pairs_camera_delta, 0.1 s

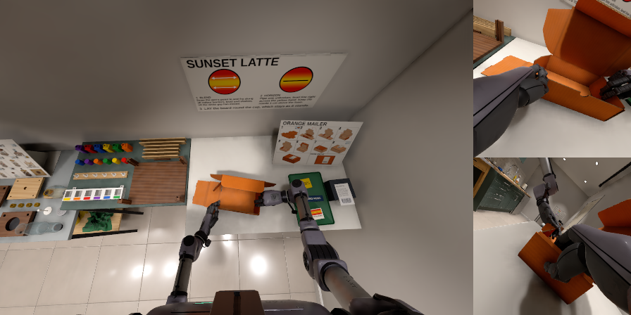R 126 253 901, -50 33 80, -86 -6 -51, 10, tips 18 38 122, 22 66 126, 5 62 124, -12 44 56, -28 41 51. L -68 319 867, 78 4 62, 28 87 -40, 9, tips 32 -101 78, 29 -130 105, 5 -119 113, -19 -133 102, -45 -125 81. Base. Camera 976, 0 -36 -93

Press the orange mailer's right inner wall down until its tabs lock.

R: position x=-5 y=+7 z=-1 rotation rx=-2.0 ry=+0.1 rz=+1.6 grip=-10 thumb thumb_x=-1 thumb_y=+28 thumb_z=-14 index index_x=-2 index_y=-21 index_z=-8 middle middle_x=+0 middle_y=-11 middle_z=-5 ring ring_x=+0 ring_y=+0 ring_z=+0 little little_x=+0 little_y=+0 little_z=+0 | L: position x=+1 y=+21 z=-7 rotation rx=-0.1 ry=+0.1 rz=+0.1 grip=+5 thumb thumb_x=-1 thumb_y=+5 thumb_z=+7 index index_x=+0 index_y=+0 index_z=+0 middle middle_x=+0 middle_y=-1 middle_z=-1 ring ring_x=+0 ring_y=+0 ring_z=+0 little little_x=+0 little_y=+0 little_z=+0 | base forward=+0 left=+0 turn_left=+0.0
